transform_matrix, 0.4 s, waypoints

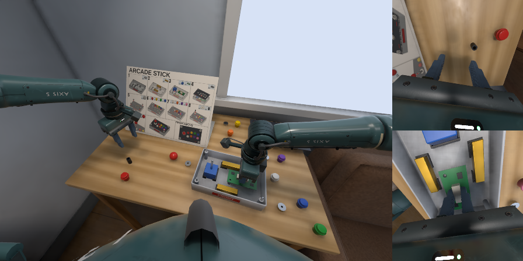R 374 -154 41, 0 0 -100, 96 -29 0, 15. L 498 281 91, 0 0 -100, -87 50 0, 54. Base. Camera 112 2 515, 72 2 -69, 3 -100 0
right matrix: 0.286 0.958 0.001 0.374 0.958 -0.286 0.002 -0.154 0.002 0.000 -1.000 0.041; gripper: 0.015
left matrix: -0.498 -0.867 -0.003 0.498 -0.867 0.498 -0.004 0.281 0.005 0.001 -1.000 0.091; gripper: 0.054
base: 0.000 0.000 0.000

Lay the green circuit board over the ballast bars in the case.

right matrix: 0.285 0.958 0.001 0.374 0.958 -0.285 0.002 -0.154 0.002 0.000 -1.000 0.033; gripper: 0.011
